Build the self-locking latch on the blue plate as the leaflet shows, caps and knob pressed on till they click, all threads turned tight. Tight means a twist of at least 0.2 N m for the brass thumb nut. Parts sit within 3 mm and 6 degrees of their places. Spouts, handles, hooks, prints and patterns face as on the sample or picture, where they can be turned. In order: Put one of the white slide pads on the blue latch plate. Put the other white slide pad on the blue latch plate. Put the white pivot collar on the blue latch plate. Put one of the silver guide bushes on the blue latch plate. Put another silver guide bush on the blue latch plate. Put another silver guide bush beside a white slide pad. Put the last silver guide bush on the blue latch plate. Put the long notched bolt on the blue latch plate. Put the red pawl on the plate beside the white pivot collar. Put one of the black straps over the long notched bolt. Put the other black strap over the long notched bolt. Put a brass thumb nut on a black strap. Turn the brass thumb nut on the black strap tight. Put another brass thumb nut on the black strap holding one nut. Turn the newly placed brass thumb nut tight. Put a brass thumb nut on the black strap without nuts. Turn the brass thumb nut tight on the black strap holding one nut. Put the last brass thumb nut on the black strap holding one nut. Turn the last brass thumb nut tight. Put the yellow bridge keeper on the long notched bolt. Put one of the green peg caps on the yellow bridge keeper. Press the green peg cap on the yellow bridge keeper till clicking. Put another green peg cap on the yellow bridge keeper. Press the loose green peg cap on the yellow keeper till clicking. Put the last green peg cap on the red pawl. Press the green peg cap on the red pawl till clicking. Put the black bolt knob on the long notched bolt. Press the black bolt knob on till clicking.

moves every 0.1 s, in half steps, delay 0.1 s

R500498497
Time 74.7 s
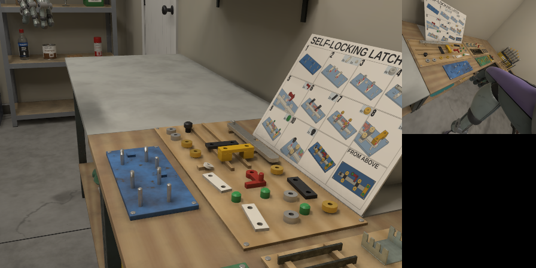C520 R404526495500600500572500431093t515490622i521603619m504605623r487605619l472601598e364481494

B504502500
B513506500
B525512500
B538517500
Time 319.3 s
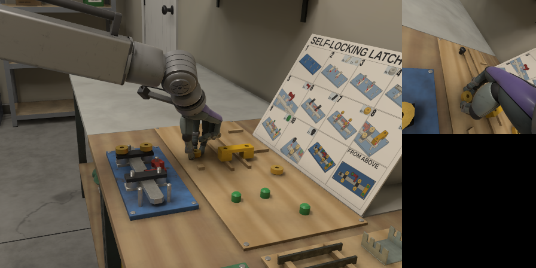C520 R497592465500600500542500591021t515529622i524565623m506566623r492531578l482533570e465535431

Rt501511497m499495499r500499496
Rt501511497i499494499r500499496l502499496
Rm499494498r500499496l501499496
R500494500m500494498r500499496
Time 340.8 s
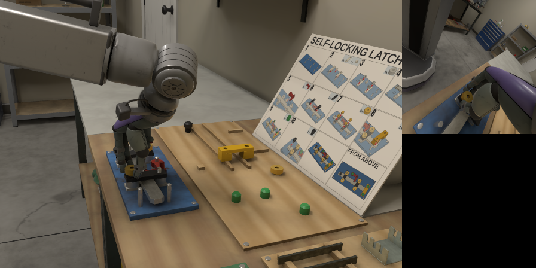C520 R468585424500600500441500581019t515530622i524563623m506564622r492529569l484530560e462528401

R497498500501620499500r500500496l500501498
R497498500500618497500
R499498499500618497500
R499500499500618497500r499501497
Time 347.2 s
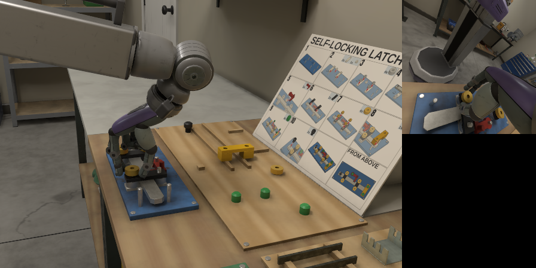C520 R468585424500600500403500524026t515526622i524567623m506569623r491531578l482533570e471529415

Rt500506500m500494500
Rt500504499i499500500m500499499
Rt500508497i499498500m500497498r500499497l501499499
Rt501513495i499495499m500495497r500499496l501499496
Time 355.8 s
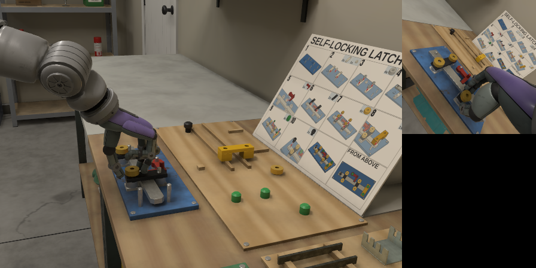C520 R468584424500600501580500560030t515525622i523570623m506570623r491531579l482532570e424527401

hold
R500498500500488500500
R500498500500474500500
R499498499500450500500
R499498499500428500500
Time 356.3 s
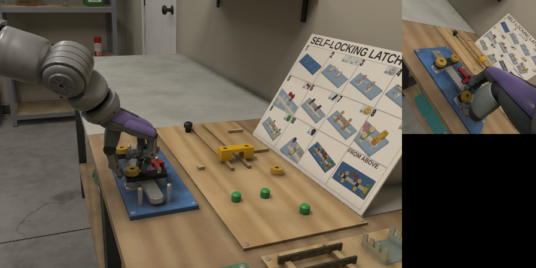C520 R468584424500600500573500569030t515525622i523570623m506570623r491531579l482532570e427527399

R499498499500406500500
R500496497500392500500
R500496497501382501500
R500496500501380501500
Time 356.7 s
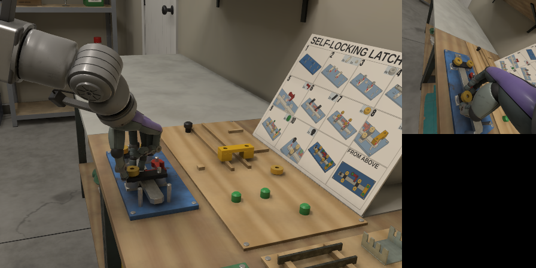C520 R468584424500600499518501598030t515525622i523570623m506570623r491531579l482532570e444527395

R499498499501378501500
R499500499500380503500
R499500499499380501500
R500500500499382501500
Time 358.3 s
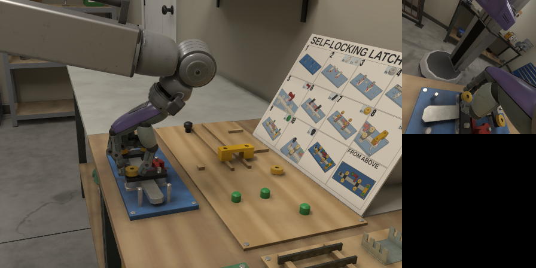C520 R468585424500600500401500517019t515530622i523564623m506565623r491530575l483531566e472529418

R497498500500558500500r500499496l501499496
R497500500500582500500r500499496l501499496
R499500499501602499500t502513496r500499496l500499496
R497498500501614499500r500499496
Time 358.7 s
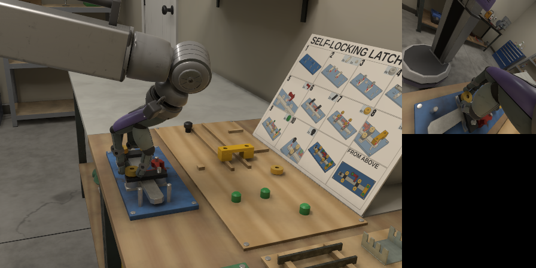C520 R468585424499600499416500554019t515530622i524563623m506564623r492529572l484530562e470529410

R497498500501618499500r500499496
R499498499500618500500r500499496l500501498
R499498499499620499500
R499498499500618497500r500500496
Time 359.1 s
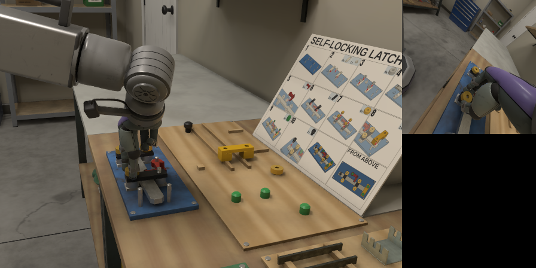C520 R468585424499600499489500599019t515530622i524563623m506564623r492528567l483530558e450528396

R499498499500618497500
R499500499500618497500
R499500499499620499500
R499498499500612497500
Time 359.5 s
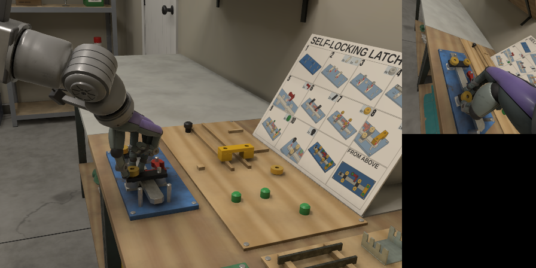C520 R468585425498600500563501578019t515530622i524564623m506564623r492528566l483531557e430527398

R499498499497606497500
R499498499497596497500
R499498499497594497500
R499500499499592499500
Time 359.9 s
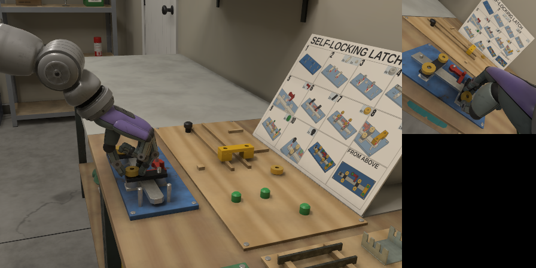C520 R468585425499600501596501528019t515530622i524564623m506565623r492528566l483531557e420527406

R499498499497598500500
R499498499497608500500
R500498497496616499500
R500498497496620499500
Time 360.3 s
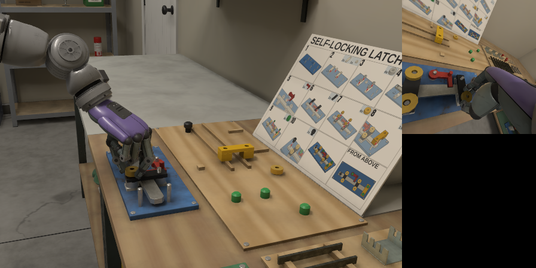C520 R468585425499600502592502462019t515530622i524564623m506565623r492528566l483531557e418527420

R500498497494620500500
R500498497497620500500
R500498497499618501500
R500498497499618501500
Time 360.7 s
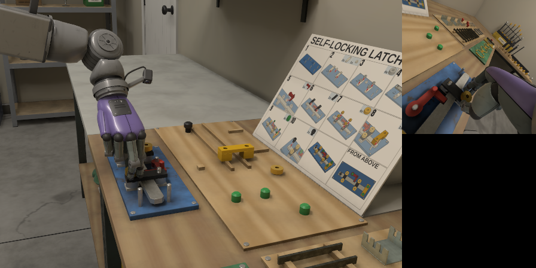C520 R468585425501600501527501404019t515530622i524564623m506564623r492528566l483531557e434528439

R500498497499616501500
R500498497500618503500t505513496i499494498r500501498l501500500
R500498497500612503500
R500498497500600503500
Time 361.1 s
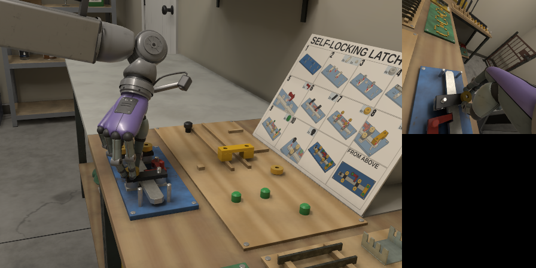C520 R468585424501600500460501408019t512529622i524563623m506564623r492528565l483531557e450528442

R500498497500580503500t504507499i499497500m500497499r500500499
R499498499501556501500t498500500i500501501m500499500r500499500l500500501
R499498499500530500500t499499500m500500499
R499498499500512500500i500501500m500501500
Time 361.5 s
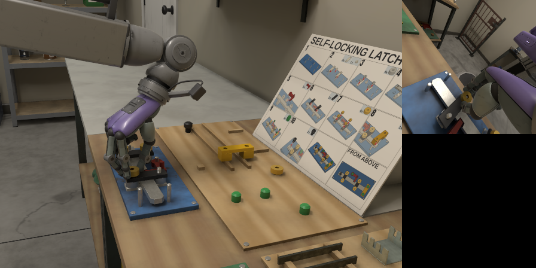C520 R468585424500600500421500439021t512528622i524564623m507565623r492528566l483531557e464529436

Rt500499500
Rt500499500i500502500m500501500
Rt500495500i500505500m500504500
Rt500496500i500504500
Rt501498500i500503500r500500503l500500502
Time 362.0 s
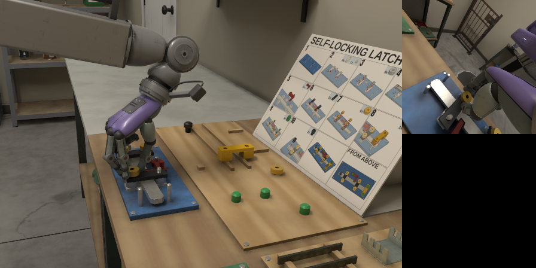C520 R468585424500600500420500440027t512525622i524567624m507568623r492528566l483531557e465529436

R499498499500492500500t502500500r499502506l499500508
R499498499500478500500t503501500r499502507l499500506
R499498499500454500500l499501509
R499498499501430499500r500501503l500501506
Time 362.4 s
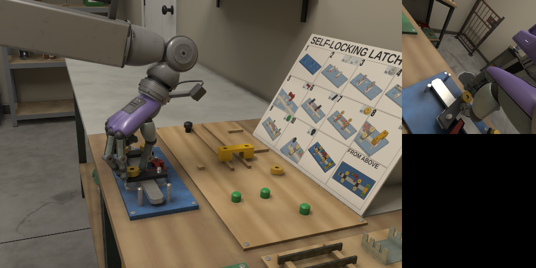C520 R468585424500600500424500435030t513524622i524569623m507570623r492529571l482531562e463529437

R499498501501408499500r500501503l500501506
R499498501500392500500r500501503
R499496501499382499500r500501503
R499496499499382499500l500501502
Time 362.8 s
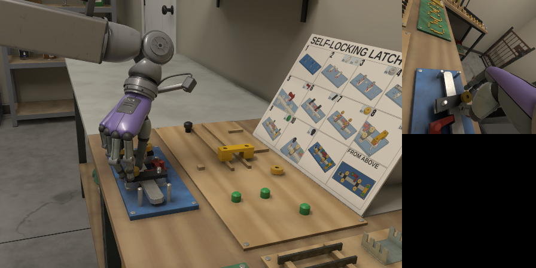C520 R468585424500600501471501404029t515525622i524569623m507570623r491531576l482531568e450528442

R497496500500382497500
R497496500501382499500
R497496500501380499500
R497496500501380499500
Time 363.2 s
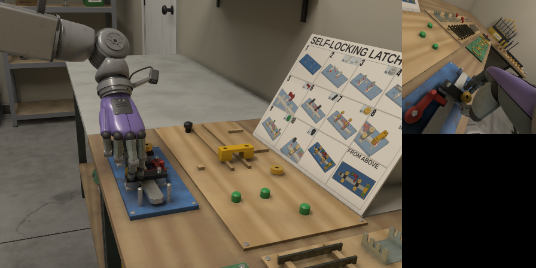C520 R468584425499600500556501417029t515525622i524569623m507570623r492531578l482532570e426527433

R497498500501380499500
R496498499501382499500
R497500497503390497500
R497498497503396497500
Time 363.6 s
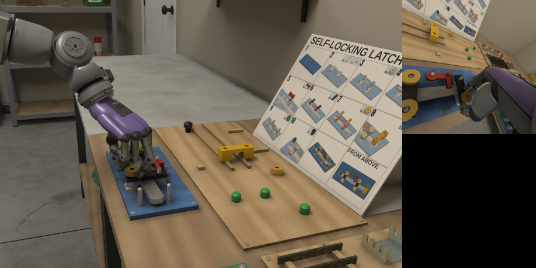C520 R468584425498600499596502472029t515525622i524569623m507570623r492531578l482532570e418526421

R500498497503402497500
R500496497503406500500
R503498497504406498500
R501498499504398498500
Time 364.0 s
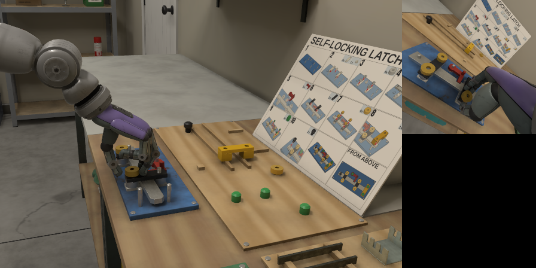C520 R467585425499600498593502538029t515525622i524569623m507570623r492531578l482532570e420526406

R501498499503390500500
R501496499503392500500
R500496497504404501500t500502500i500495500m500498500
R499496499504430501500t500506500i500492499m500494500
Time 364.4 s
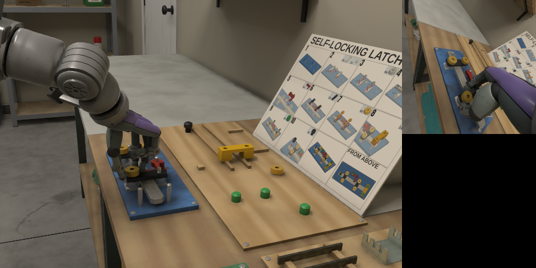C520 R467585425500600498547501588029t515525622i524569623m507570623r492531578l482532570e433527397

R499496499501456501500i500492499
R499498499501478501500t500505500m500494500
Rt501505499i499498500m500497499
Rt502516494i498493498m499492496r500499497l501500498
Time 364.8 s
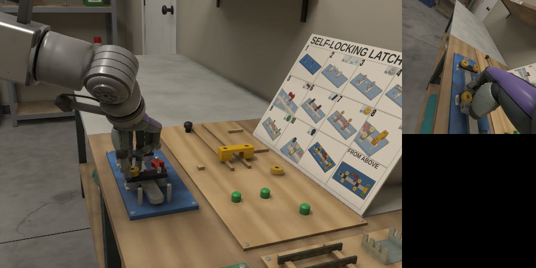C520 R467585424500600500513500599021t515528623i525563623m507565624r492531578l482532570e443528394

R499498499t503526489i497487497m499487494r500499496l502499496
Rt503529487i497484496m499484493r500499496
R500498500500502500500t503529487i497483495r500499496l502499496
R500498500500506500500r500499496l501499496
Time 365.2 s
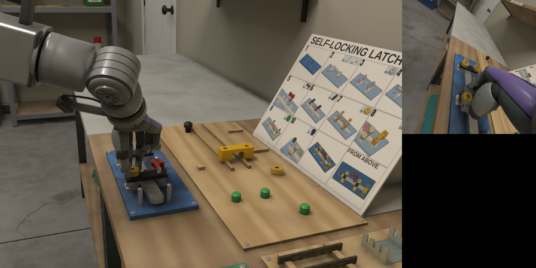C520 R467585424500600500513500599018t515530622i524562623m506564623r492530575l483531566e443528394

R500498500500516500500r500499496
R500498500500528500500r500499496l501499496
R501498499500536500500i498485496r500499496l501500496
R501498499499542499500
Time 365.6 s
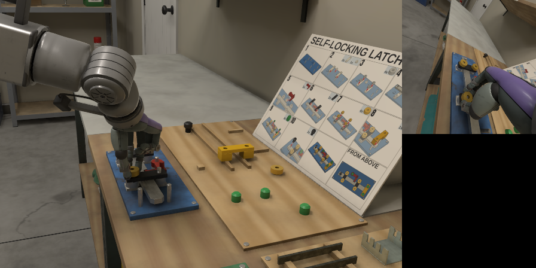C520 R467585425499600500522500598017t515530622i524562623m506564623r492529571l483530562e441528395

R501498499499544499500t502528487m499484493r500499496
R501498499499546499500i497487496r500499496l500500498
R503498497501546499500
R503496497501546499500t505527488i497490497r500500497l500501499
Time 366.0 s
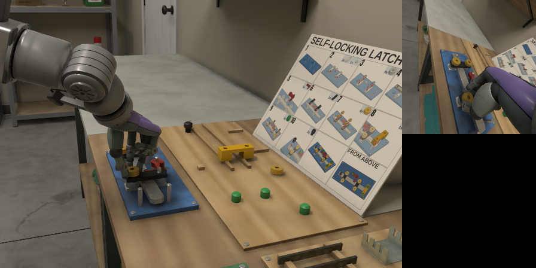C520 R467585425499600500551501586015t512531622i524559622m506564623r492528567l484530558e431527397

R504496496500544497500t507526489i498492498m500485494l500501499
R504498496499542499500t508524490r500501498
R503496494499538499500i498493498m500485494r500501498
R503496494500528500500t508522491i498494498m499486494r500501498
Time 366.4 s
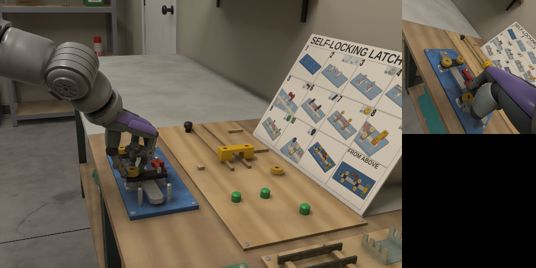C520 R467585425499600500573500568016t511531622i524558622m507565623r492528565l483531556e425527400

R503498494501518499500t508520493i498495499m498487495
Rt508519493
R503498494499504499500m498486494
Rt508520492i498494498
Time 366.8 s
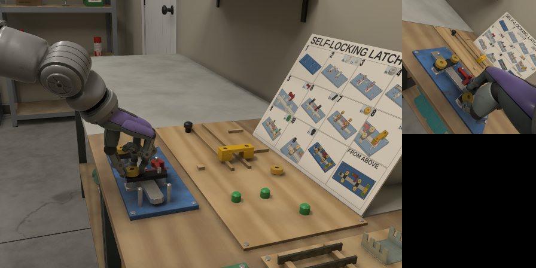C520 R467585425500600501579500561016t512531621i524559622m506566624r492529564l483531556e424527401

Rt509525489i498491497m499483492
Rt507522492i498492498m499485494
R503496494t502508497i499497499m500494498
Rt499500500i499500500m500501500r500500501
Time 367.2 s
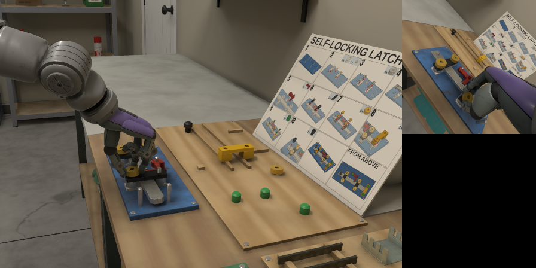C520 R467585425500600500579500561016t512531621i524560622m506566623r492529564l483531556e424527401

R501494496t500499500i500501500r500500501
R501494496t500499500m500501500r500500499
Rt500499500m500501500r500500499
R500494497t500498499i499501500m500502499
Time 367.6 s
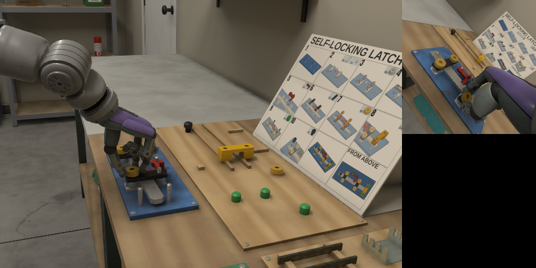C520 R467584425500600500580500560021t512529622i525562623m506568624r492529565l483531556e424527401

R500486497t501494499i499507500m500505499r500500503l500500502
R501478499t501499500i499505500m500501500
R517470502500504500500t502497501i499508499m500503500l500500508
R540470510500506500500t502497501i500506499m500503500r499500503l500500505
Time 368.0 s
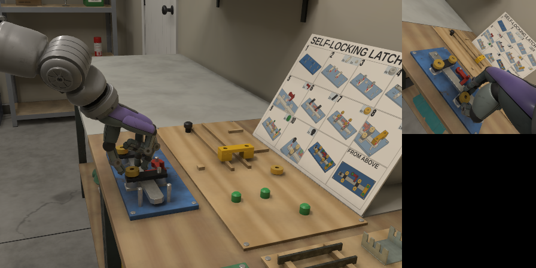C520 R468582424500600500580500560028t513526621i524568623m507571623r492529567l483531558e424524401

R570474519500508500500i500504500m500503500r499501505l499501507
R593484525500510500500t501498500m500501500l499501505
R607490527501514499500m500499500r500501503l500501505
R611496528501514499500r500501503l500501502
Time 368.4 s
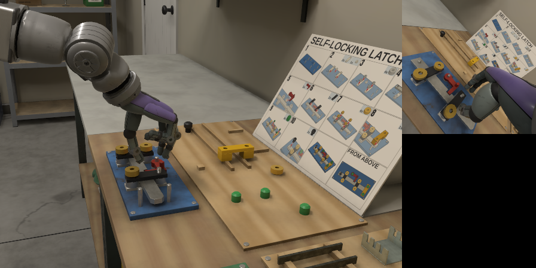C520 R482577428499600500583501555035t514523622i524572623m507573623r492530573l482532565e440521406

R611498528501514499500r500501503l500501502
R613498530499514499500r500501503l500501502
R611498528499514499500r500501503l501500504
R611498528500514497500
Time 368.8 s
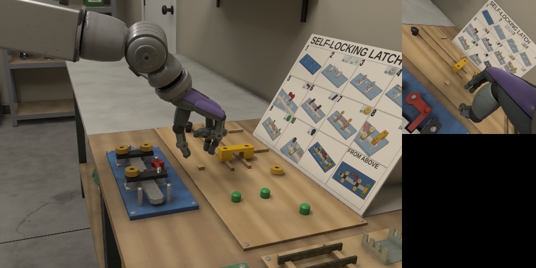C520 R502577433499600500588501548034t515523622i524572623m507572623r492531576l482532567e455522412

R611500528501514499500l500500501
R608502528501514499500l500500501
R597506526501512499500
R581512522500510497500
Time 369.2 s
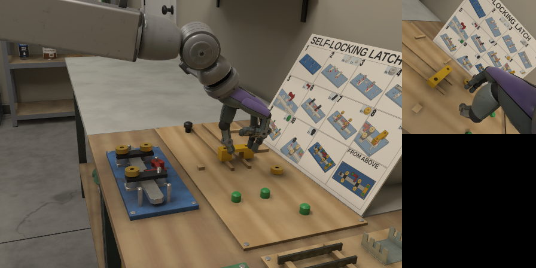C520 R526578440499600500592501539034t515523622i524572623m507572623r492531578l482532570e480523421

R554516513500508497500
R530516506
R511510503
hold
